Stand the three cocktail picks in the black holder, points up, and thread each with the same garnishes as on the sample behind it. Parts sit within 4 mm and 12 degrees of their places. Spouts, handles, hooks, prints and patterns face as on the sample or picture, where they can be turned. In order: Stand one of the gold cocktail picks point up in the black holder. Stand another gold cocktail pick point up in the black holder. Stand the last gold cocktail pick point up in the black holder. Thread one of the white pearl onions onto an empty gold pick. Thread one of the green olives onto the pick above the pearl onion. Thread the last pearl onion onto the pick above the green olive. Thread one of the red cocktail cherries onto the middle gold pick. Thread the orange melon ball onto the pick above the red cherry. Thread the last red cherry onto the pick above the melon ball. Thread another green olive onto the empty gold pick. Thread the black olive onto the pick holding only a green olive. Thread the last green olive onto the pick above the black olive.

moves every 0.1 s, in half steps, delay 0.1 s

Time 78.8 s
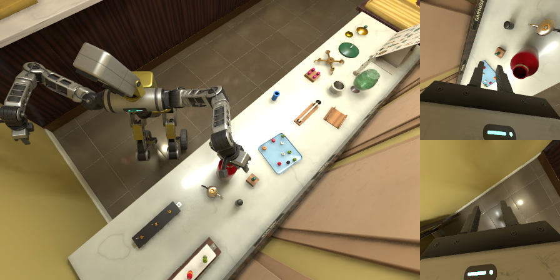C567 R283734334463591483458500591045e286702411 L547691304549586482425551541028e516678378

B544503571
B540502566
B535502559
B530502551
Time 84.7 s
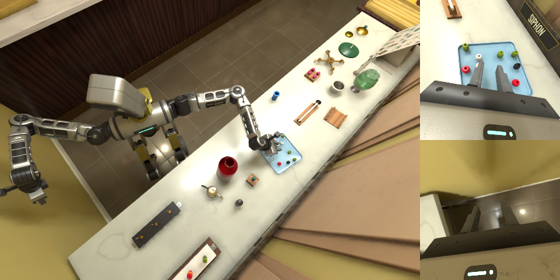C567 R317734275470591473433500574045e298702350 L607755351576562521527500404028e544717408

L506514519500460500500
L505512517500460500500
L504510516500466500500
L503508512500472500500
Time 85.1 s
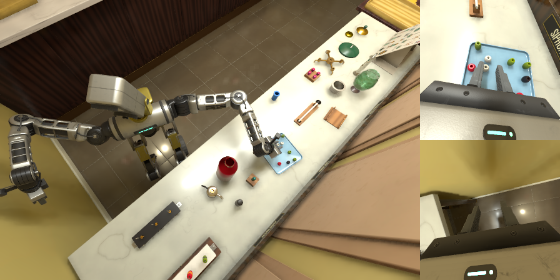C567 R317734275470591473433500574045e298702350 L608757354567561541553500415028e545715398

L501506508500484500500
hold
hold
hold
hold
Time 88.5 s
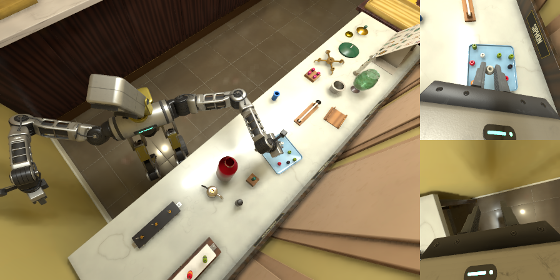C567 R317734275470591473433500574045e298702350 L599734344564572527534505406019e543709397

L429434440498546516500
L424438440497548514500
L422442439496550512500
L419446437496550510500
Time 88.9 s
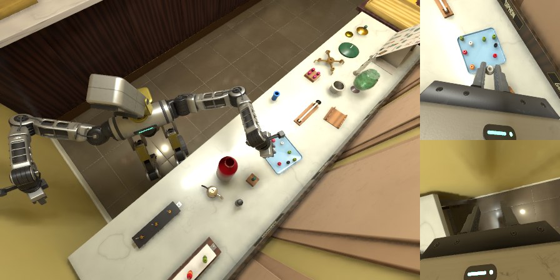C567 R317734275470591473433500574045e298702350 L584720332561579503499505400019e542703396

L415450437495550509500e491474488
L412452436494548507500e489472489
L410456437493548505500e490474487
L410460435493548503500
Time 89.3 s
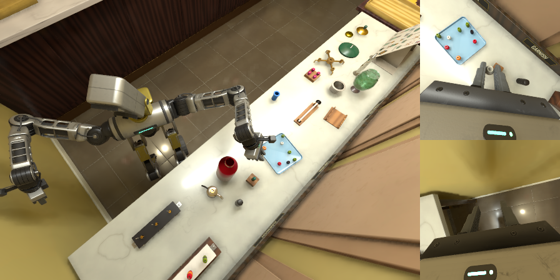C567 R317734275470591473433500574045e298702350 L565709318553582479463501407019e540698394

L408464437491546499500
L406468436490546497500
L404470437490544497500
L404474437490542496500
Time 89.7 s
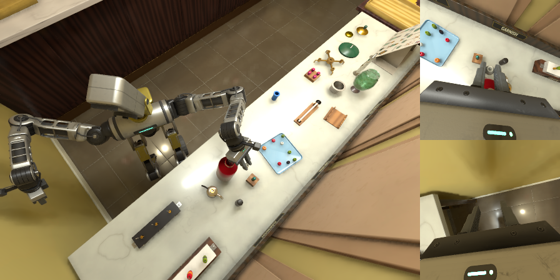C567 R317734275470591473433500574045e298702350 L545701305543580458434496425019e538694390

L402478438489540494500e485480474
L402482438489538494500
L402484438488536492500
L400490438488534492500
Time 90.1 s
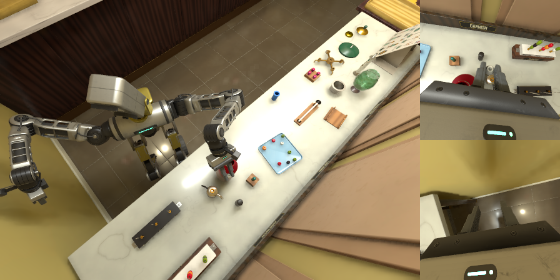C567 R317734275470591473433500574045e298702350 L524697292532574441415495448019e535690383

L401492440488530492500
L401496440488528492500e476482456
L399502441490526491500
L400506443491522493500
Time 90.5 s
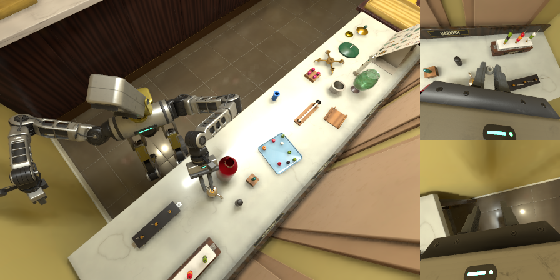C567 R317734275470591473433500574045e298702350 L503696279522567429405497468019e531687374

L402512442491518495500
L404516443494514496500
L403520446497508497500
L404526448497504499500e439486438
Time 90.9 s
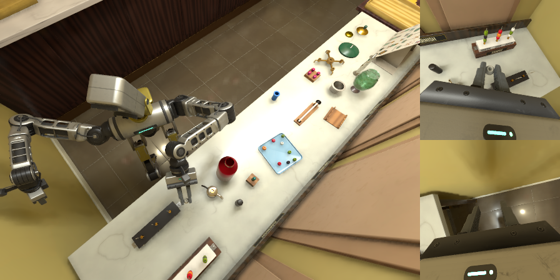C567 R317734275470591473433500574045e298702350 L482698267516563424402500480019e523684361

L407532449e433488440
L409536450
L410542452
L411548454
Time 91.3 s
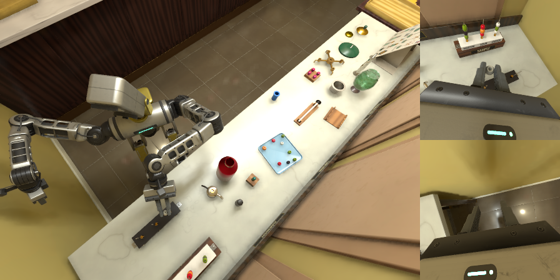C567 R317734275470591473433500574045e298702350 L459707255515562423402500481019e505682344

L413552455
L418556455
L423556457
L427558462
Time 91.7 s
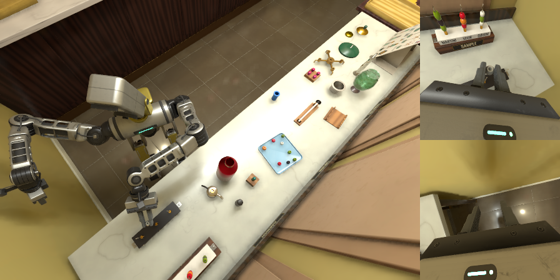C567 R317734275470591473433500574045e298702350 L443717247515562423402500481019e493686336

L433556466
L441552472
L459540478
L473526487
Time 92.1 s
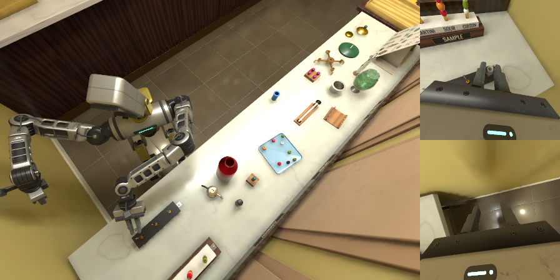C567 R317734275470591473433500574045e298702350 L430728240515562423402500481019e478693329

L487510494
hold
L502500499
hold
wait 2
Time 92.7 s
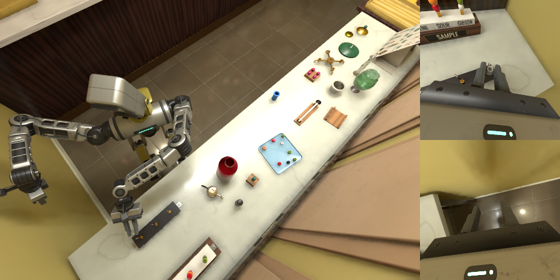C567 R317734275470591473433500574045e298702350 L427731239515562423402500481019e475695327

L504502483
L508504467
L508506467
L506506476
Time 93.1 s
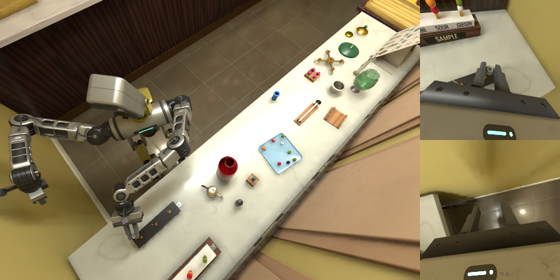C567 R317734275470591473433500574045e298702350 L428731234515562423402500481019e473697326

L504508488
L502510493
L499512498
L500518500
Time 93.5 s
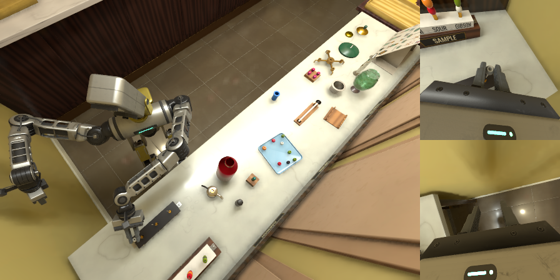C567 R317734275470591473433500574045e298702350 L429734232515562423402500481019e472699325

L500532500
L500550500
L498568501
L500574500
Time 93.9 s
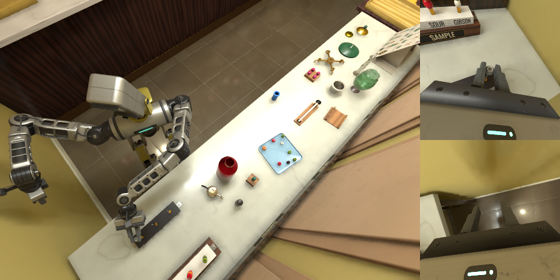C567 R317734275470591472433500574045e298702350 L429739232515561422402500481019e472701325

L501576502
L501574502e497524493
L500564500
L498550501
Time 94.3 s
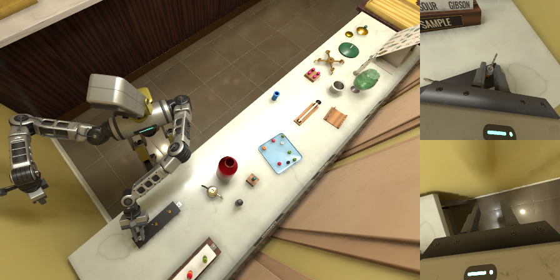C567 R317734275470591472433500574045e298702350 L429752232515561422402500481019e473706323

L500534500
hold
hold
hold
L501510502
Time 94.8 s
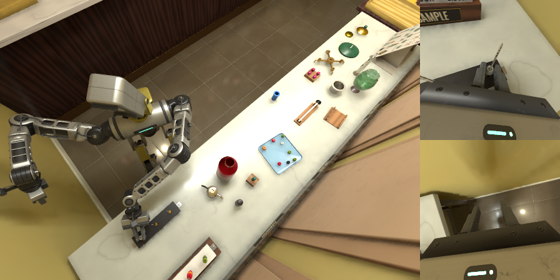C567 R317734275470591472433500574045e298702350 L429755232515561422402500481019e473708323

L500506500504500500510
L502506499503500501508
hold
hold
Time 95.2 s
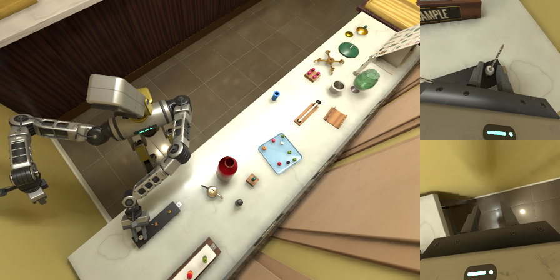C567 R317734275470591473433500574045e298702350 L429756232515562423402500481029e473708323

L499498503
L496496512
L496490527
L500476548
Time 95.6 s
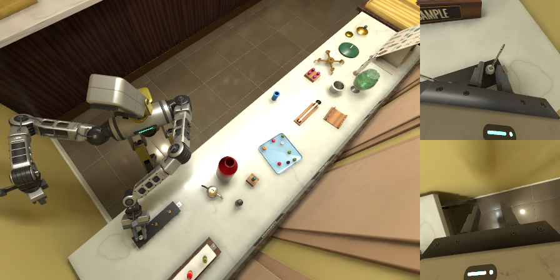C567 R317734275470591473433500574045e298702350 L429756233515562423402500481027e473708323

L504460565
L512440573
L521428575
L534424575
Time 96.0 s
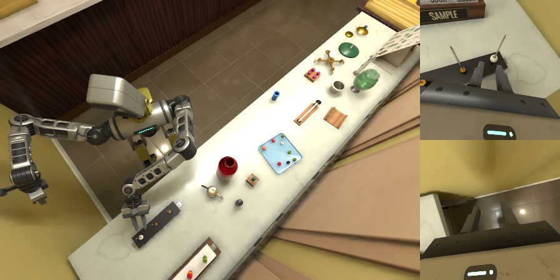C567 R317734275470591473433500574045e298702350 L430748245515562423402500481027e481699326

L542426574
L550428571
L558432570e563452557
L565436567
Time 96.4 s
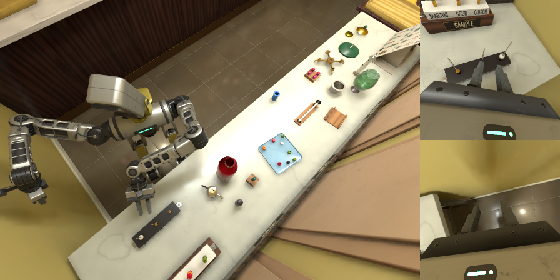C567 R317734275470591473433500574045e298702350 L440730263515561422402500481027e497685339

L569438565
L574444563
L580446561
L584450559
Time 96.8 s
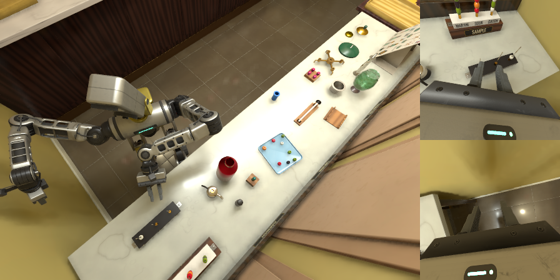C567 R317734275470591473433500574045e298702350 L452719275515562423402500481027e509681349

L588454558502498499500e566502584
L590458554502496499500e560508586
L592462554502494499500e557518583
L596466552504492500500e551524579
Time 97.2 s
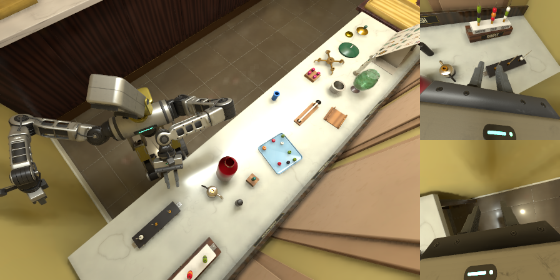C567 R317734275470591473433500574045e298702350 L473708288516562423402500480027e527683371

L598470551505486502500e542524574
L601474548506482504500e534526568
L602478546506480504500e528526564
L605482547506478504500
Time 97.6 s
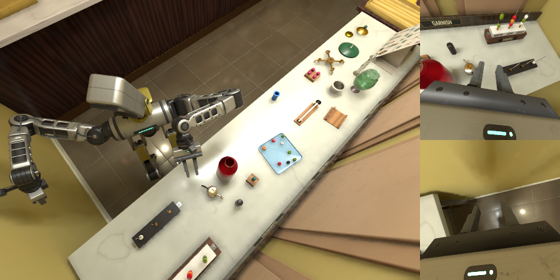C567 R317734275470591473433500574045e298702350 L495702299522565427405499470027e535688386

L606484546508476503500
L608488545508474503500
L608492543508474503500
L608496543506472504500
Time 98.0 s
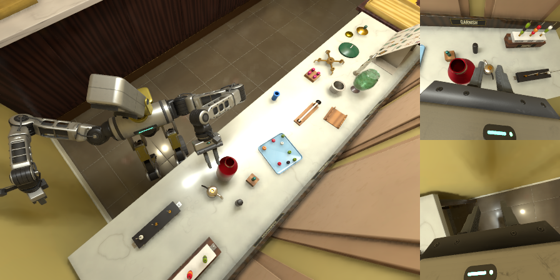C567 R317734275470591473433500574045e298702350 L517699309532569435411498454027e539695396

L609498541505470502500e507520534
L611502540505468502500e505518528
L611504540505466502500e505518524
L611510540504466500500e505518517
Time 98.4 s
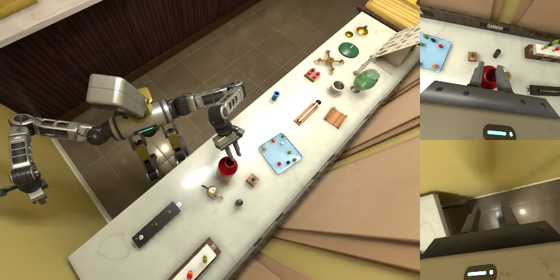C567 R317734275470591473433500574045e298702350 L538699316542572445422498438027e540699401

L610512538504466499500e504518516
L610518538504464499500e504518511
L609522536504462499500e504516505
L607526537503462497500e504516505
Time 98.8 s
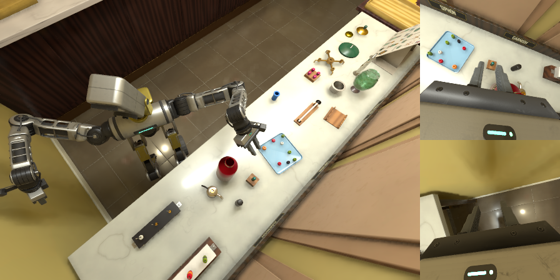C567 R317734275470591473433500574045e298702350 L561701324554574459440500420027e541703405

L607530535500464496500e503512503
L604536534500464494500
L601544533500462494500
L598550530499462492500
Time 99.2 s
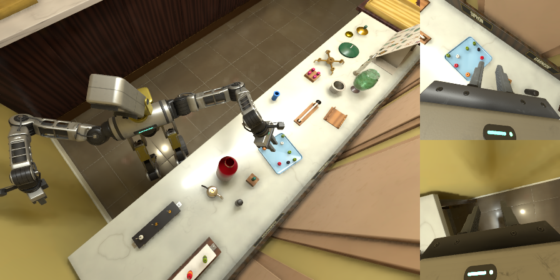C567 R317734275470591473433500574045e298702350 L584708332564573477464502407027e542706406

L595556529499464492500
L589564529498466490500
L583572525498466490500
L573580522497468488500
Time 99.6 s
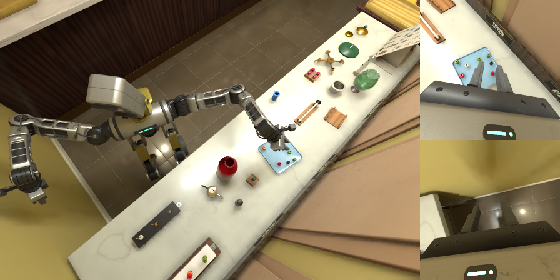C567 R317734275470591473433500574045e298702350 L605720338572569495490503401027e543710404

L564586520497472488500
L552592516498478490500
L541594512500484494500e503514486
L529590508498488494500
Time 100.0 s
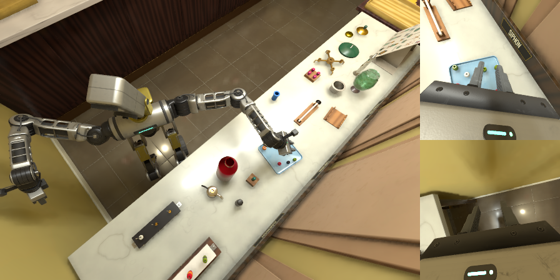C567 R317734275470591473433500574045e298702350 L619738343576564510512501401027e544714401

L520580507499492496500
L513562506499496498500
L508540503
L503518501
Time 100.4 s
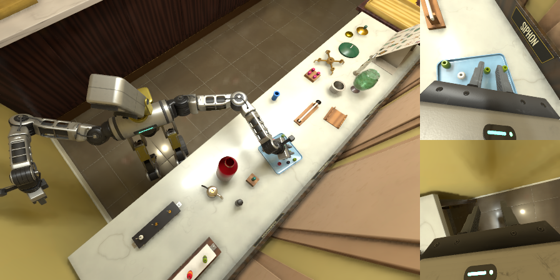C567 R317734275470591473433500574045e298702350 L624756345577562514518500402027e545718398

L501504502500500500500
hold
hold
hold
L504508500
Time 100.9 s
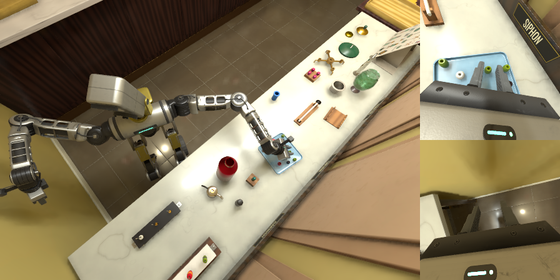C567 R317734275470591473433500574045e298702350 L624757345578562514518500402027e545718399

L510516503
L512526504
L510532503
L507530502500498500500
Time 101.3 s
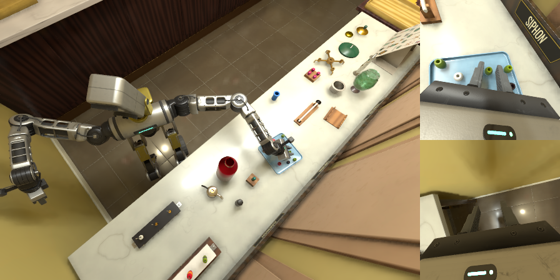C567 R317734275470591473433500574045e298702350 L627762345577562515518500402027e545719398

L503522501
L500510500
hold
L500500500
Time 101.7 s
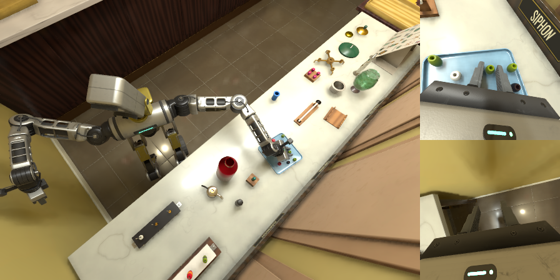C567 R317734275470591473433500574045e298702350 L627765346577562515519500402027e545720397

L500500500500500500488
hold
hold
hold
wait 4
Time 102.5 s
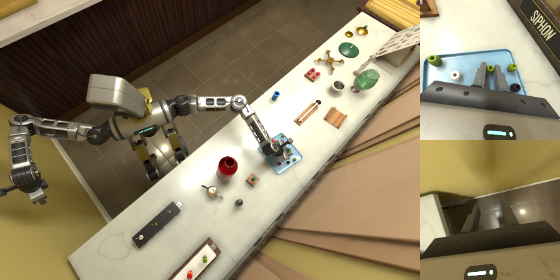C567 R317734275470591473433500574045e298702350 L627765346577562515519500402018e545720397

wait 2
L497486499
L494470496
L482444492
L471422488
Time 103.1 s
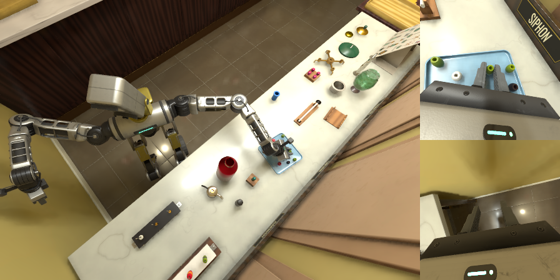C567 R317734275470591473433500574045e298702350 L626762345577562515519500402017e545719397

L459406484e497474508
L451402479e496466500
L441404472501502502500
L435410468501506502500
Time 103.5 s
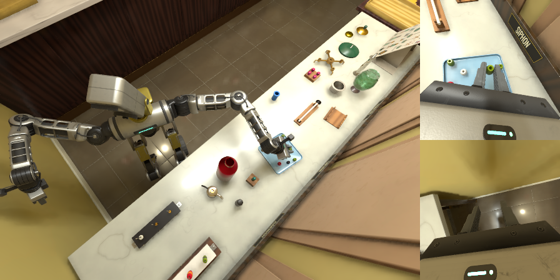C567 R317734275470591473433500574045e298702350 L618744342577561515519500402017e544714399

L430416463501510504500
L425424459502514506500
L419432453501520508500
L415438450502524510500
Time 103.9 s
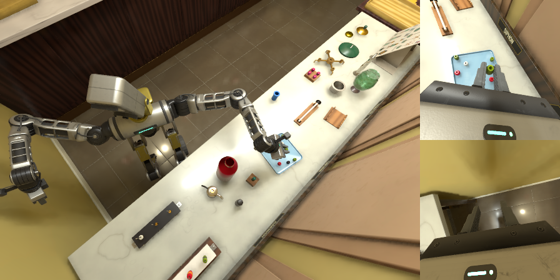C567 R317734275470591473433500574045e298702350 L603726334577563510512501401017e543708397

L412446447502528510500
L408454442502532510500e490468480
L404462441502534510500e489468483
L401466440501534508500e489470477
